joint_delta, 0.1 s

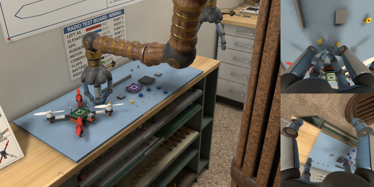R joints 71 46 -89 105 47 -101 -60, 602 -354 1061, 0 0 -100, 0 100 0, 195, tips 0 -110 179, 109 0 179, 0 109 179, -109 0 179. L joints -44 28 69 79 -25 -90 40, 660 252 896, 0 -1 -100, -47 -88 0, 6, tips 0 13 179, 13 0 178, 0 -13 179, -13 0 179. Torso joints 631. Base. Camera -449 736 1598, 73 -47 -49, -55 -83 -3

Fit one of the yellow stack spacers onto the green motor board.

L498501498510499489499494t500492495i488500494m500512493r512500493 B500500500
